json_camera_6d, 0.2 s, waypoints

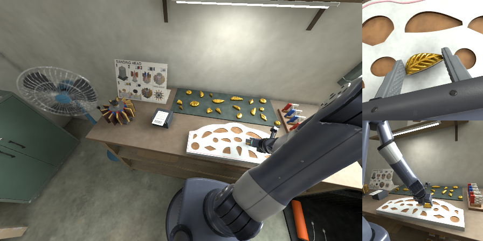R 432 126 722, 12 6 99, 98 16 -12, 59. Base. Camera 707, 0 -61 -79
{"arm": {"position": [0.432, 0.126, 0.722], "rotation": [0.161, -0.986, 0.036, 0.980, 0.155, -0.123], "gripper": 0.059}, "base": [0.000, 0.000, 0.000]}

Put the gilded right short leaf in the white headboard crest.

{"arm": {"position": [0.431, 0.128, 0.724], "rotation": [0.160, -0.986, 0.036, 0.980, 0.155, -0.124], "gripper": 0.054}, "base": [0.000, 0.000, 0.000]}
